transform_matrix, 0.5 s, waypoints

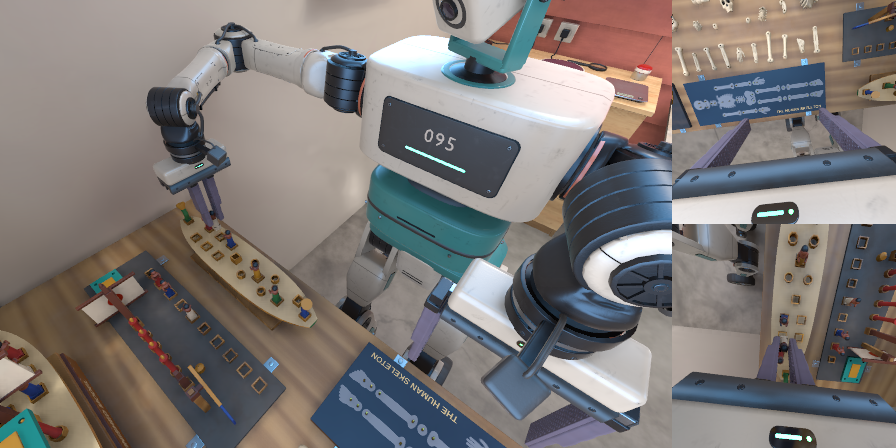R 335 -391 131, 0 1 -100, 100 -4 0, 17. L 370 189 266, 0 0 -100, 0 -100 0, 128. Base. Camera 560 134 644, -55 -42 -72, -63 78 3
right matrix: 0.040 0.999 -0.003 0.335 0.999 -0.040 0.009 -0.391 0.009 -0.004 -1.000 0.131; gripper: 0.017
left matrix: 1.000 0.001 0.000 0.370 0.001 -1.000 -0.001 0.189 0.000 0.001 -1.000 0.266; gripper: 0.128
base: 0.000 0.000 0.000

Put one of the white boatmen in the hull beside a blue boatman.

right matrix: 0.005 1.000 0.001 0.331 1.000 -0.005 0.002 -0.398 0.002 0.001 -1.000 0.104; gripper: 0.000
left matrix: 1.000 0.001 0.000 0.370 0.001 -1.000 0.000 0.190 0.000 0.000 -1.000 0.266
